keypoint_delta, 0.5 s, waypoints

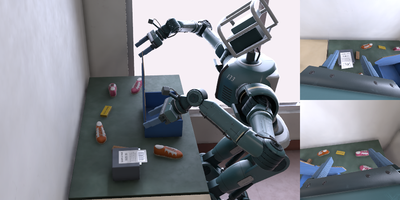R -57 788 1705, -82 56 -15, -18 -1 98, 110. L -4 794 1104, -80 57 18, 23 1 97, 68. Base. Camera 1073, 0 54 84, 100 0 0

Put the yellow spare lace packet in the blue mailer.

R501500500499499500499499500 L501500500500499500500499500 B573491409
